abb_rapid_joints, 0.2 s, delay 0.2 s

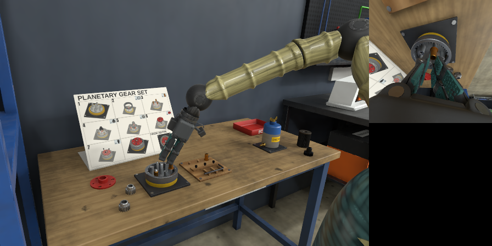R joints 138 31 43 111 -53 -39 -3, 732 -43 97, 23 36 -90, -83 56 1, 14. Torso joints 473. Base. Camera 66 376 473, 77 -56 -31, -58 -81 3
MoveAbsJ [138.1,31.1,43.3,110.6,-52.6,-38.8,-3.3], vmax, fine, tool0;
g_MoveTo 14.3;
Set_torso [473.4];
Set_base [0.0,0.0,0.0];

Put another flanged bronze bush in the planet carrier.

MoveAbsJ [137.2,31.2,43.3,110.9,-54.0,-38.1,-2.5], vmax, fine, tool0;
g_MoveTo 0.2;
Set_torso [474.2];
Set_base [0.1,0.0,0.0];
